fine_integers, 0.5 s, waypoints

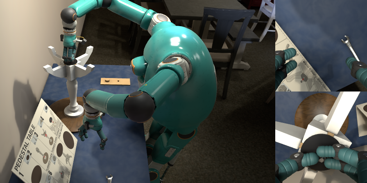R 497 -90 353, 2 -1 -100, 22 97 -1, 2, tips 0 -12 129, 12 2 127, -12 12 131. L 362 302 173, 1 0 -100, -80 60 0, 82, tips 0 50 145, 12 -49 147, -12 -49 147. Base. Camera 278 1201 1059, -8 -82 -56, -100 5 7
49684,-9047,35328,3516,31023,-132,195,0,-1206,12870,1151,196,12733,-1152,1202,13143,36185,30221,17251,-14086,28008,3,8195,0,5021,14515,1152,-4882,14661,-1151,-4885,14682,0,0,0

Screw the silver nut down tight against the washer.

50064,-8669,35222,19213,24603,-24,0,0,-699,12622,1152,229,12747,-1151,240,12631,36207,30202,17296,-14081,28007,-7,8199,0,4995,14516,1151,-4932,14661,-1152,-4904,14683,21,-7,0
